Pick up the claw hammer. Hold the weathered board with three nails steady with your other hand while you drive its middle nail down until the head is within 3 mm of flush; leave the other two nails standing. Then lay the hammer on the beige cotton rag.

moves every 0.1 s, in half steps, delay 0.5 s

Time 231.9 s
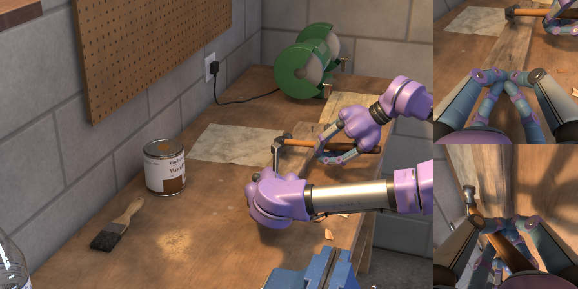C527 R566679590432570522517544412002t500490677i509500675m501511676r491502676 L530682548508546588574438526006t500516679i513505678m507491673r495502670

R554670474487500475500
R576758462470502447500
R579778459459502427500
R532600484483500472500
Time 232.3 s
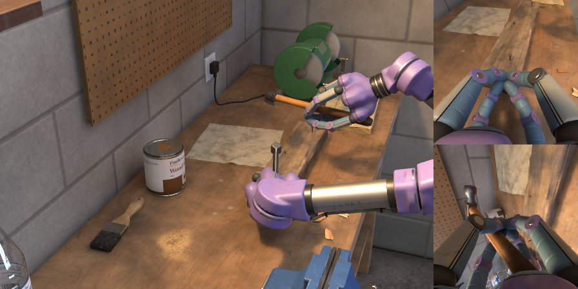C527 R556646596418549529505558419002t500490677i509500675m501511676r491502676 L530682548508547588574438526006t500516679i513505678m507491673r495502670

R462358522524498540500
R426242539538500563500
R422238539532500555500
R450332527519500533500i474500481
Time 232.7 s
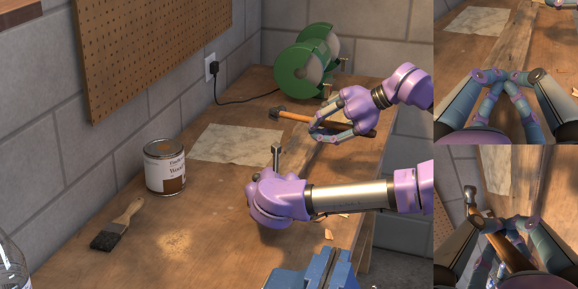C527 R563670592427564524514549414002t500490677i509500675m501511676r491502676 L530682548508546588574438526006t500516679i513505678m507491673r495502670

R506512500501500502500t500519487
R551672475485502475500
R576760462470502447500
R580778457459500427500
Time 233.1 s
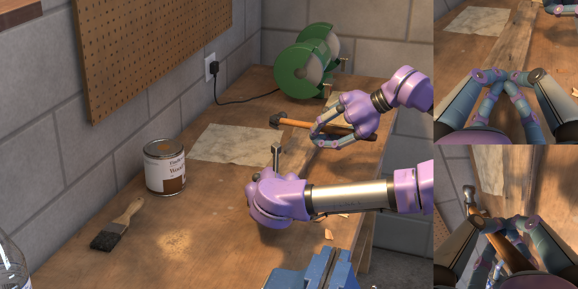C527 R560659594422556527510554416002t500490677i509500675m501511676r490502676 L530682548508546588574438526006t500516679i513505678m507490673r495502670

R530600484485500473500m499473480
R462358524524500540500r526499481
R428240539536500563500r526499481
R421236541532500555500m499472480
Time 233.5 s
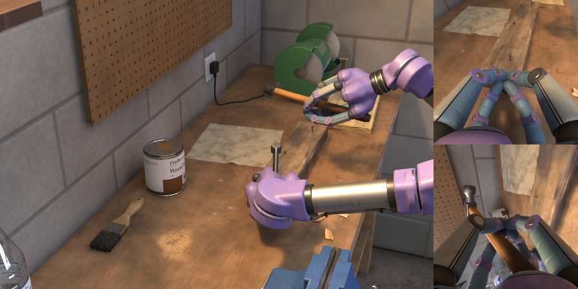C527 R559655594420553528508555417002t500490677i509500675m501511676r490502676 L530682548508546588574438526006t500516679i513505678m507491673r495502670

R450332527519500533500
R507512498501500502500
R553670476487500475500
R576758462470500447500
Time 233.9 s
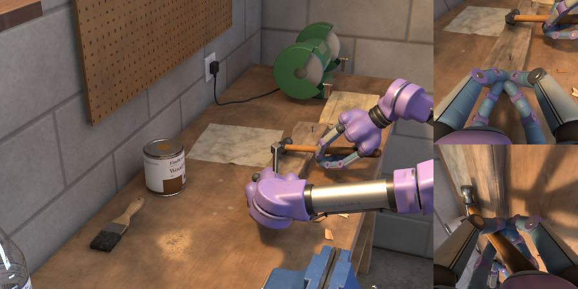C527 R564675591429567523515547413002t500490677i509500675m501511676r490503676 L530682548508546588574438526006t500516679i513505678m507490673r495502670

R581778457459500427500 Lr490498506
R552620472481500467500
R512402493517500528500
R491306503532500555500m499473480 Lm493493504
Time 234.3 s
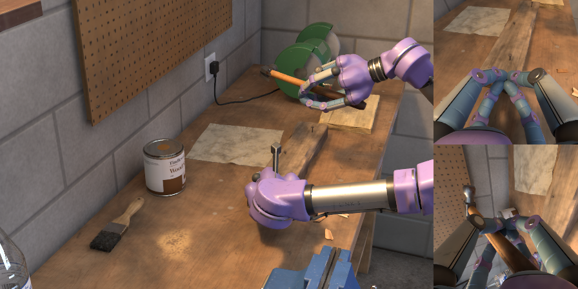C527 R555643596417547530504559419002t500490677i509500675m501511676r491502676 L530682548508546588574438526005t500516679i513505678m507491673r495502670

R490366505522500540500t500518488
R498454506i475500481r526497481
hold
hold
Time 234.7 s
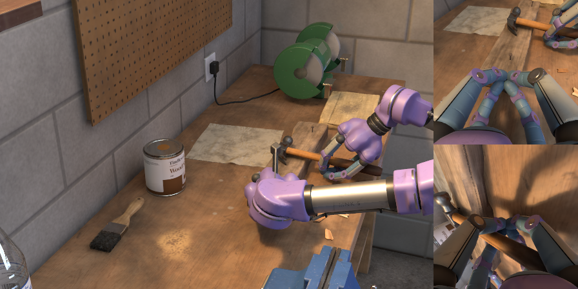C527 R570689589438577518521538410001t500490677i509500675m501511676r491501676 L530682548508547588574438526006t500516679i513505678m507491672r495502670

hold
Ri475500482
hold
hold
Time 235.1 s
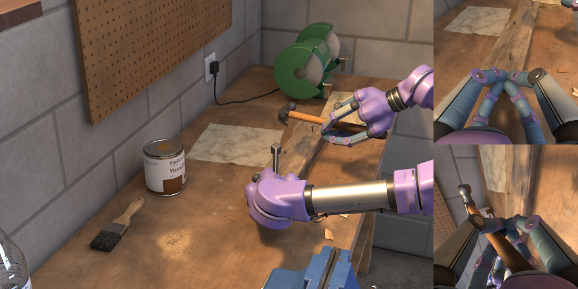C527 R568662589422556527510554416002t500490677i509500675m501511676r491502676 L530682548508546588574438526006t500516679i513505678m507490673r495502670

hold
Rm499473481
hold
hold
hold
hold
Li497498498r491497506
hold
hold
hold
hold
Rr526496481
hold
hold
hold
Li497499499
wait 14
R498488501503500505500
R486438506509500513500
R473384513515502521500
R470356518518502524500r526495481
R474382517517500520500
R499516504502500499500
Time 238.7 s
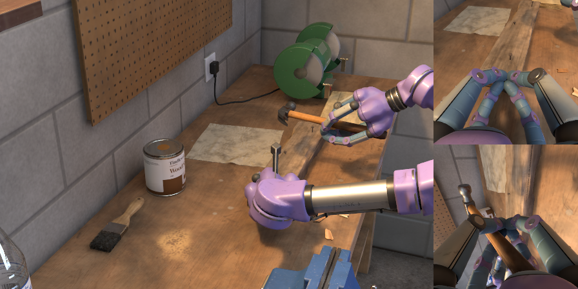C527 R568661589422556527510554416002t500490677i509500675m501511676r490502676 L530682548508546588574438526006t500516679i513504678m507490673r495502670

R526664489487500475500
R539746482472500452500r526497481 Lm493494504
R534758483463500435500 Li497498498
R522694488469500443500 Lr491497506
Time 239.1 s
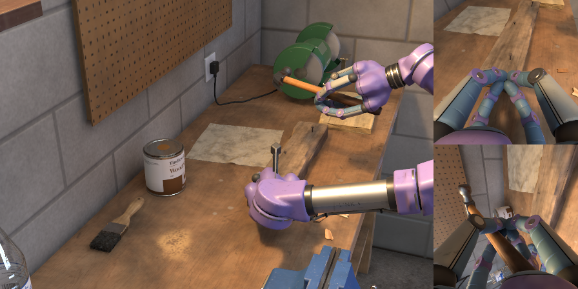C527 R563637592416544532502562421002t500490677i509500675m501511676r490502676 L530682548508546588574438526006t500516679i513504678m507490673r495502670

R502500501500500500500
R483324509528500552500r525499482
R470250516537500565500
R460238524534500556500 L508516502
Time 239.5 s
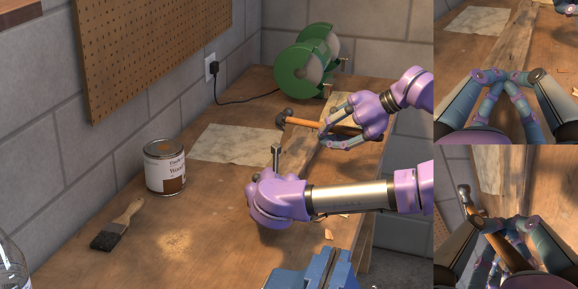C527 R568673589429567525516549414002t500490677i509500675m501511676r491502676 L530682548508546588574438526006t500516679i513504678m507490673r495502670

R474340517519500533500 Lr492496506
R506534500499502498500
R531694486482502468500
R535754481468500445500
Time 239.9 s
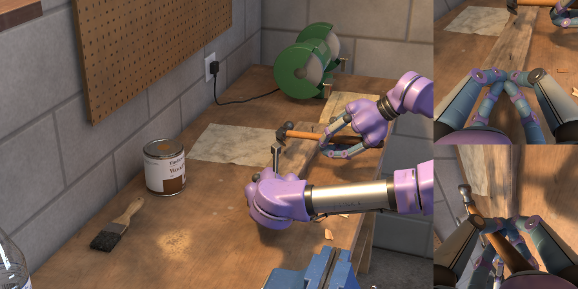C527 R567665590425561527513552416002t500490677i509500675m501511676r490502676 L530682548508546588574438526006t500516679i513504678m507490673r495502671

R532756482460500432500
R516622494479500465500
R494416507513500525500m499474481 L508516502
R475280513534498560500 Li497499499
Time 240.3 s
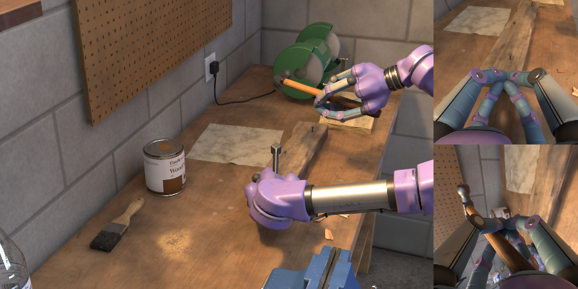C527 R564650591420551531507559419002t500490677i509500675m501511676r491502676 L530682548508546588574438526006t500516679i513504678m507490673r495502671

R463242518536500563500r525497482
R462256522529500550500t500518488
R486416511511502520500
R519612493492502485500
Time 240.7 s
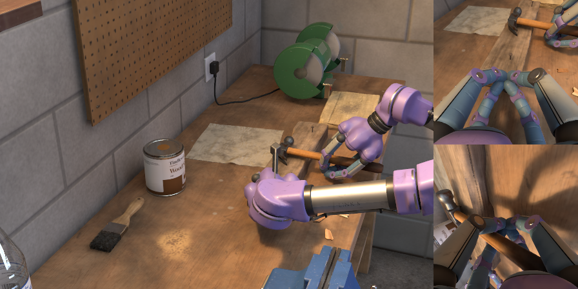C527 R570686589438576520521540411002t500490677i509500676m501511676r491501676 L530682548508546588574438526006t500516679i513504678m507490673r495502671

R537732482475500457500
R537760482464500437500
R529722488464500437500
R507544498493500488500
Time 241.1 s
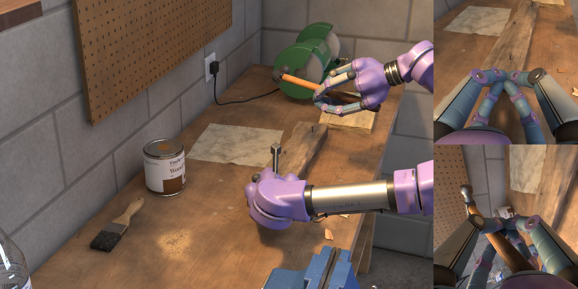C527 R562636592415543532502562422002t500490677i509500675m501511676r490502676 L530682548508546588574438526006t500516679i513504678m507490673r495502671

R485352510524500545500
R471256514537500565500
R460238522535500558500 L508516502
R470308518522500538500 Li497498498
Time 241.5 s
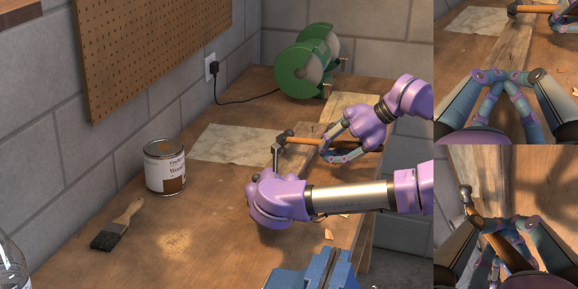C527 R569684589437575521520542411002t500490677i509500675m501511676r491502676 L530682548507546588574438526006t500516679i513504678m507490673r495502671

R499492502503500505500
R527670487485500475500 Lr491496505
R536752484471500450500
R534760485462500432500
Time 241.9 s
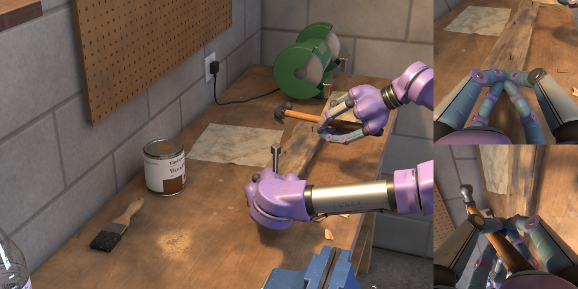C527 R566661590423558528511554417002t500490677i509500675m501511677r490503676 L530682548507546588574438526006t500516679i513504678m506490673r495502671

R521660492472500452500
R497458503507500512500
R478304510533500558500
R468248518538500563500
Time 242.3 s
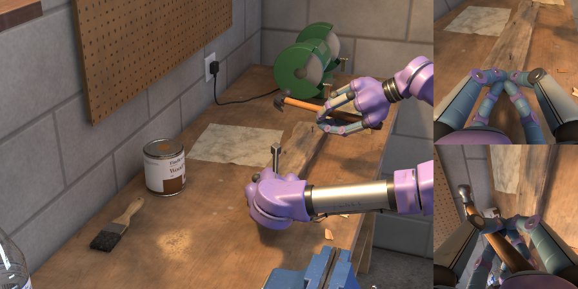C527 R566661590423558528511555417002t500490677i509500675m501511676r491502676 L530682548507546588574438526006t500516679i513504678m506490673r495502671

R462242524532500553500 Lm494494504
R481374515515502525500
R514574494494502492500 Lr491497506
R534712483478500462500
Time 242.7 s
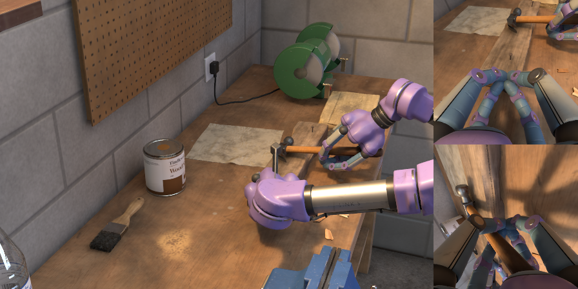C527 R568677589432570523518546413002t500490677i509500675m501511677r490503676 L530682548508546588574438526006t500516679i513504678m506490673r495502671

R536754484465500442500
R532746484462500432500
R522598490486500471500
R510406495517500528500
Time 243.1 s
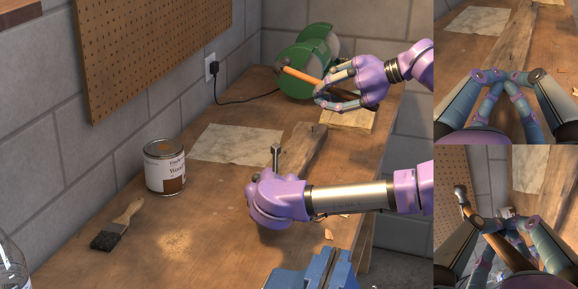C527 R563640592417545532503562421002t500490677i509500675m501511676r491501676 L530682548508546588574438526006t500516679i513504678m506490673r495502671

R506302495533498558500
R502346501526500547500
R501432504
hold
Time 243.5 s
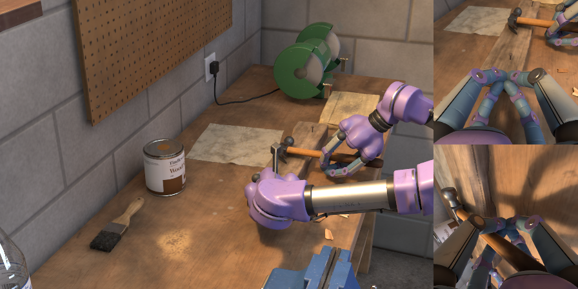C527 R571691588443580518523537410002t500490677i509500675m501511676r491501676 L530682548508546588574438526006t500516679i513504678m506490673r495502671

R499498502503500505500
hold
hold
hold
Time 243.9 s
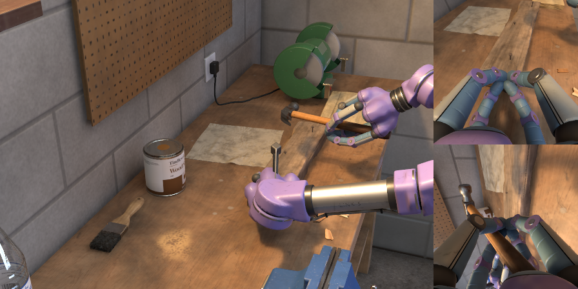C527 R571660588422556529510556417002t500490677i509500675m501511676r491502676 L530682548507546588574438526006t500516679i513504678m506490673r495502671

hold
hold
hold
hold
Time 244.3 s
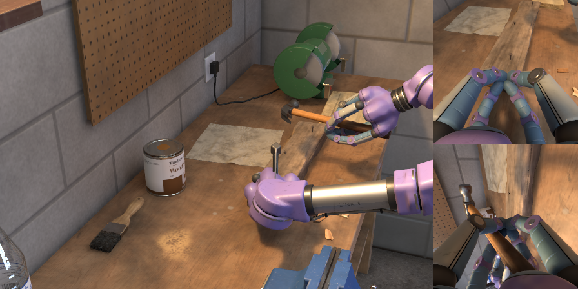C527 R571660588422555529509556418002t500490677i509500675m501511676r491502676 L530682548507546588574438526006t500516679i513504678m506490673r495502671

hold
hold
hold
hold
Li497499498
Lr490497505
Li497499499
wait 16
R482442511507500512500
R465386521512500522500
R457360525515500525500
R467390521513500520500
R494520505500500500500
R524664488486500477500
R537744482472500452500
R534756483463500435500
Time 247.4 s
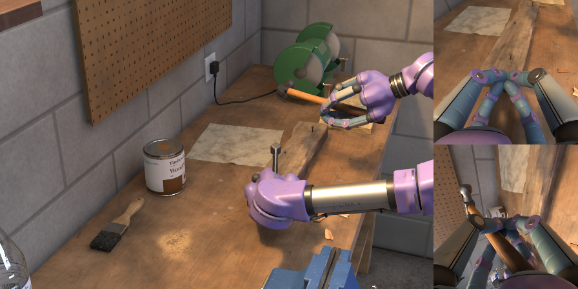C527 R566645591417547531504561421002t500490677i509500675m501511676r491503676 L530682548507546588574438526006t500516679i513504678m506490673r495502671

R524692488469500443500
R504500501501500498500
R482326511528500552500
R470252516537500565500
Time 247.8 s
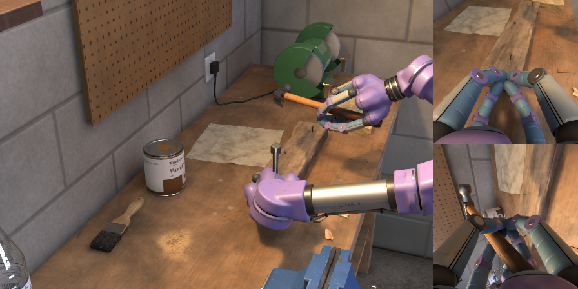C527 R566659590422555529509556418002t500490677i509500675m501511676r491502676 L530682548507546588574438526006t500516679i513504678m506490673r495502671

R460240522533500558500 Lr491497506
R475342515519500533500
R507540498499500498500
R532702484481500465500 Li497498498
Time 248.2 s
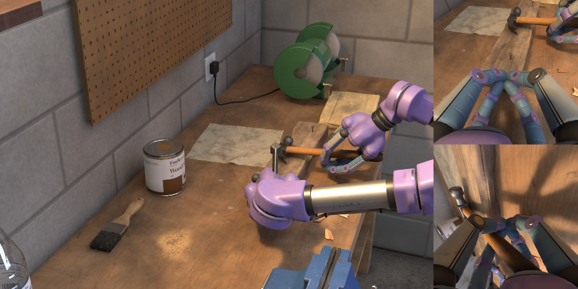C527 R570679589433571523518545413002t500490677i509500675m501511677r491503676 L530682548508546588574438526006t500516679i513504678m506490673r495502671

R537760482467500442500
R534752485460500430500
R514602496482500470500
R489398507518500530500
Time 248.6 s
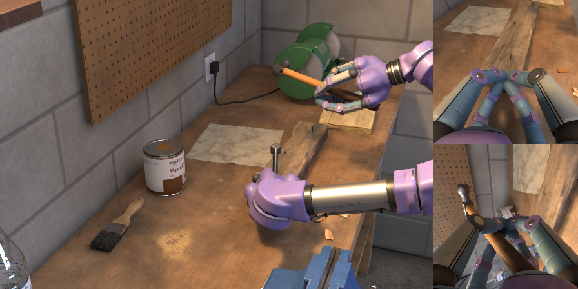C527 R563639592416543532502562422002t500490677i509500675m501511676r491502676 L530682548508546588574438526006t500516679i513504678m506490673r495502671

R475272513536500563500
R463240520536500563500
R464268523528500548500
R490438505508500515500
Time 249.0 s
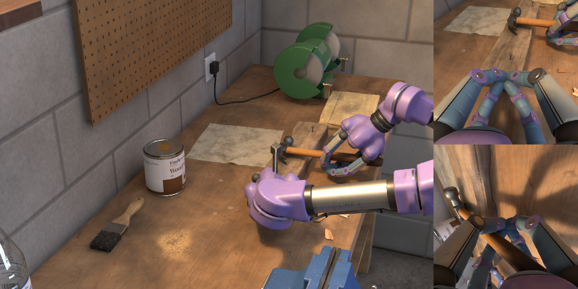C527 R570687588439577520522540411002t500490677i509500675m501511676r491502676 L530682548507546588574438526006t500516679i513504678m506490673r495502671

R524634488489502480500
R539746482474502453500
R534762483463500435500
R524694490466500444500
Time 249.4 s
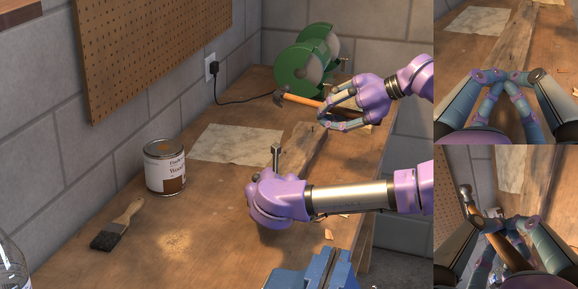C527 R564644592417547531505561421002t500490677i509500675m501511677r491503676 L530682548507546588574438526006t500516679i513504678m506490673r495502671

R501502502498500499500
R481328509529500550500
R470252516538500563500 Li497499499
R460240524533500558500
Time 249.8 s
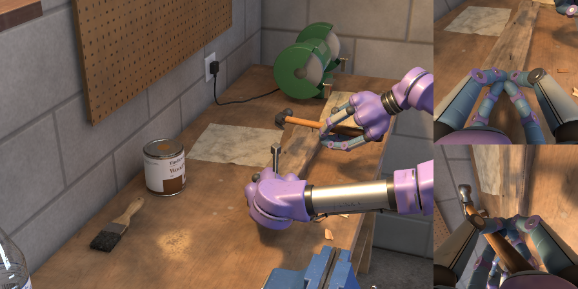C527 R569673589429566525515550415002t500490677i509500675m501511676r491502676 L530682548507546588574438526006t500516679i513504678m506490673r495502671

R474342517519500533500
R507542496499500498500
R532704484481500465500
R539760482467500442500
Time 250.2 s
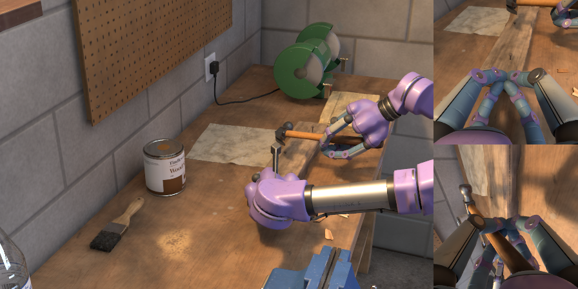C527 R567665590425561527512553416002t500490677i509500675m501511677r491503676 L530682548507546588574438526006t500516679i513504678m506490673r495502671

R534752485460500432500
R514602494482500470500
R489398507518500530500
R473274513536500563500
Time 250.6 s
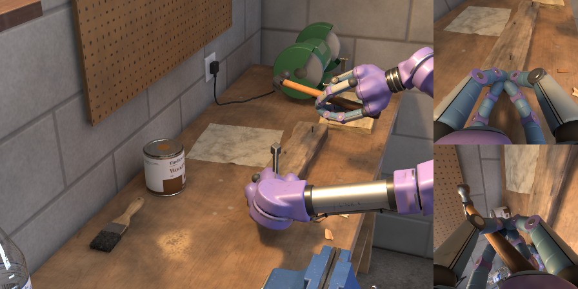C527 R565651591419551530507559420002t500490677i509500675m501511677r491502676 L530682548507546588574438526006t500516679i513504678m506490673r495502671

R465242521534500562500
R465268521528500548500
R489438507510502515500
R522634490489502480500
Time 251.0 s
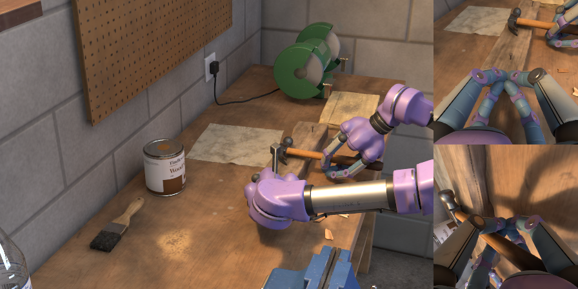C527 R570685588437575520521542411002t500490677i509500675m501511676r491502675 L530682548508546588574438526006t500516679i513504678m506490673r495502671

R539744482472500452500 Li497498498
R536760484461500434500
R529696486467500442500
R517524492496500493500
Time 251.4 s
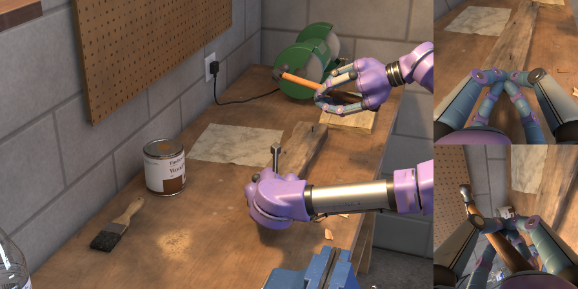C527 R563636592415542532501563422002t500490677i509500675m501511676r491502676 L530682548507546588574438526006t500516679i513504678m506490673r495502671

R506364495524498540500
R505310497534500556500
R501370502524502540500
R501456504
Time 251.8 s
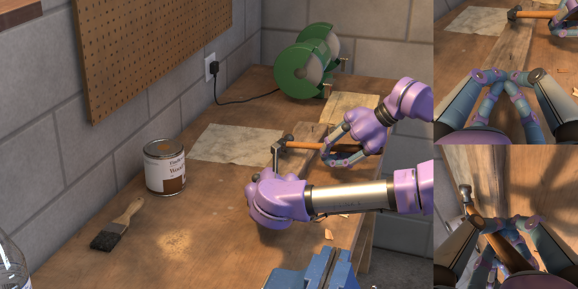C527 R570685588438576520521541411002t500490677i509500675m501511676r491502675 L530682548507546588574438526006t500516679i513504678m506490673r495502671

hold
R498496501503500505500
hold
hold
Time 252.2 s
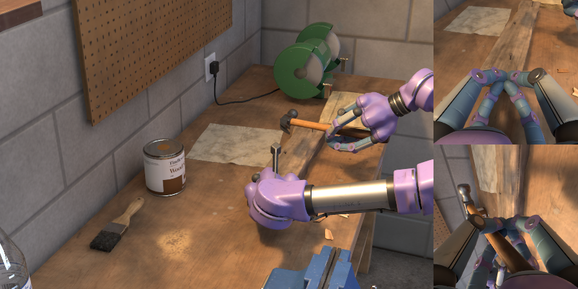C527 R572662587423557528510555417002t500490677i509500675m501511677r491502676 L530682548507546588574438526006t500516679i513504678m506490673r495502671

hold
hold
hold
hold
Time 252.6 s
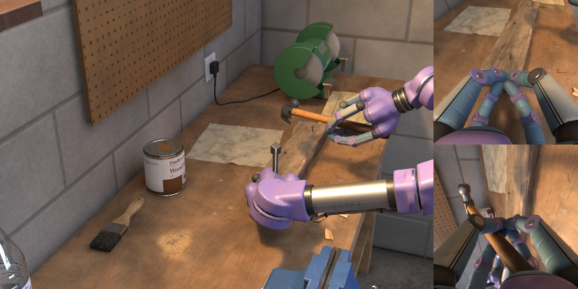C527 R571660588422554530509557418002t500490677i509500675m501511677r491503676 L530682548507546588574438526006t500516679i513504678m506490673r495502671

hold
hold
hold
hold
Lr491497506
hold
hold
Lm493494503
hold
Li497499499
hold
hold
hold
hold
Li497499498
Lr491497506
Lm493495504
hold
hold
hold
hold
Li497498498
hold
hold
Rr525496482
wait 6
R478428512505500512500
R455356524509498519500
R447326530510498522500
R478448517501500502500
R516614494489502480500
R537726482477500458500r525498482
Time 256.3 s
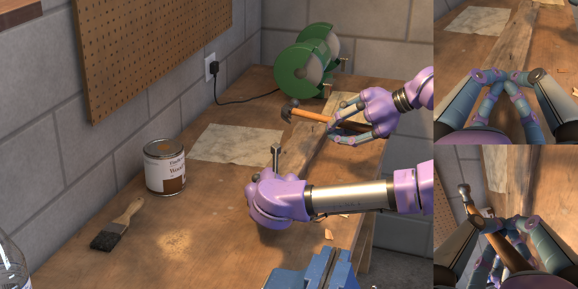C527 R571659588421554530508557418002t500490677i509500675m501512677r491503676 L530682548507546588574438526007t500516679i513504678m506489673r495502671

R537750482466500440500
R529728488463500435500
R509562498489500482500
R487368509522500540500
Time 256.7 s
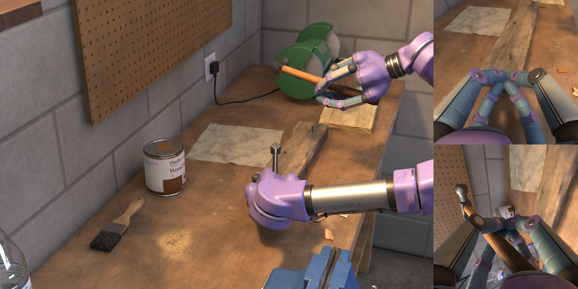C527 R564640592419550530506559419002t500490677i509500675m501511676r491502675 L530682548507546588574438526007t500516679i513504678m506490673r495502671

R473264515538500563500
R460242522536500561500
R467294521525500543500
R496472505505500510500
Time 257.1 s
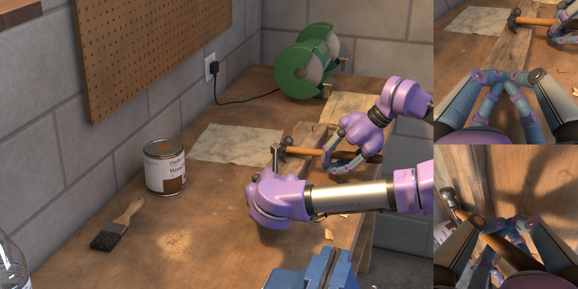C527 R571689588445582516524534409002t500490677i509500675m501511676r492501675 L530682548507546588574438526006t500516679i513504678m506490673r495502671

R527652487486500477500
R539742482471500450500
R534750483461500434500 Li497499499
R522672490471500450500
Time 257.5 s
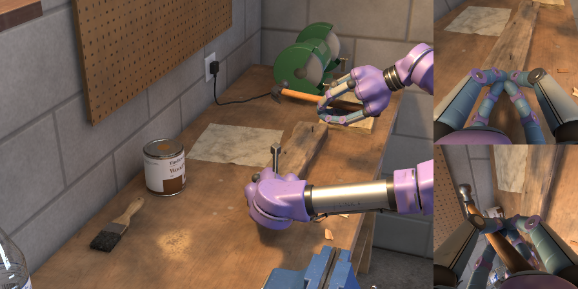C527 R564641592419550530507558419002t500489677i509500675m501512677r491503676 L530682548507546588574438526007t500516679i513504678m506490673r495502671

R499480502505500506500 Lt500495497
R478322510532500553500
R468258518538500563500
R459244525531500557500i476500483 Lr491497505
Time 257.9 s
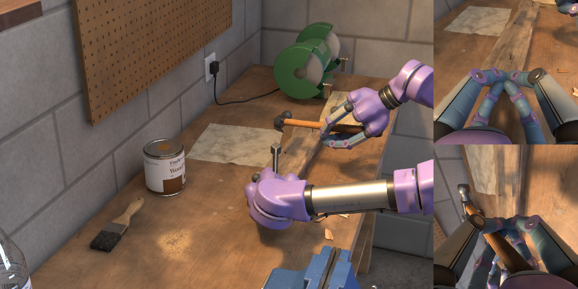C527 R569672589433571522519544412002t500490677i509500675m501511677r491502675 L530682548507546588574438526006t500516679i513504678m506490673r495502671

R474358517
R511554497497502495500
R535702481481502465500
R539748480467500442500
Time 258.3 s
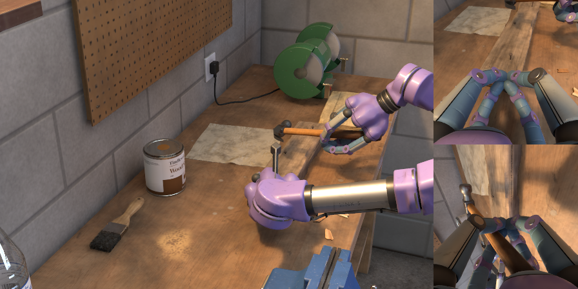C527 R568663590427564525514550415003t500489677i509500675m501512677r491503675 L530682548507546588574438526007t500516679i513504678m506490673r495502671

R532744484460500432500
R513600498484500470500
R489400507518500530500 Li497498498
R475276513536498563500r524499483
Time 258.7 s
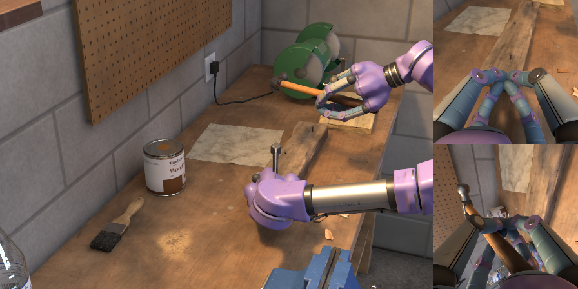C527 R564644592420552530507558419002t500490677i509500675m501511677r491502675 L530682548507546588574438526007t500516679i513504678m506490673r495502671

R463244520536500563500
R462270522528500548500
R489432507510500515500
R524622490491502483500
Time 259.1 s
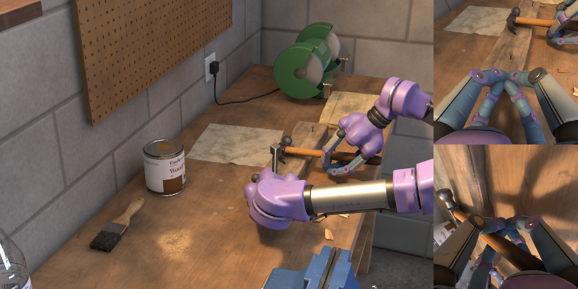C527 R571687588444581516523535409002t500490677i509500675m501511676r492501675 L530682548507546588574438526006t500516679i513504678m506490673r495503671

R539732482473502457500
R534752483462500437500
R526702489468500440500
R504522499498500493500
